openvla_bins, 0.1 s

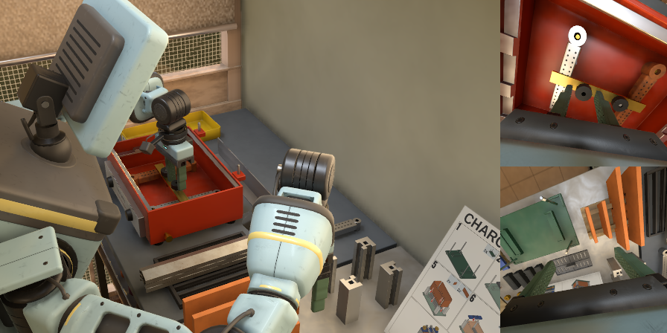R 85 188 1029, 0 85 53, -37 -49 79, 110. L -186 36 1572, 0 85 53, -58 -43 69, 41. Base. Camera 943, 0 -85 -53

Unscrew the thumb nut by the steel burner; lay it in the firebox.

128 128 128 128 128 128 255 128 128 128 127 164 150 96 128 128 128
